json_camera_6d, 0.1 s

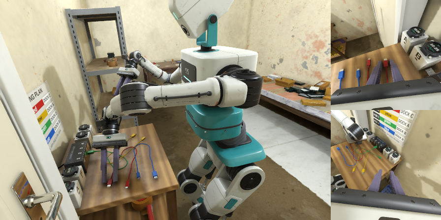R -265 -88 1010, -34 91 -24, -83 -17 52, 29. L -208 258 664, 9 93 -35, -100 9 -2, 30. Base. Camera 511, -7 -91 -41
{"right": {"position": [-0.265, -0.088, 1.010], "rotation": [-0.438, -0.374, -0.818, -0.834, -0.171, 0.525], "gripper": 0.029}, "left": {"position": [-0.208, 0.258, 0.664], "rotation": [-0.014, -0.348, -0.937, -0.996, 0.089, -0.018], "gripper": 0.030}, "base": [0.000, 0.000, 0.000]}

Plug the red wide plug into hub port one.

{"right": {"position": [-0.265, -0.088, 1.010], "rotation": [-0.438, -0.374, -0.818, -0.834, -0.171, 0.525], "gripper": 0.029}, "left": {"position": [-0.208, 0.258, 0.665], "rotation": [-0.017, -0.344, -0.939, -0.996, 0.091, -0.016], "gripper": 0.000}, "base": [0.000, 0.000, 0.000]}
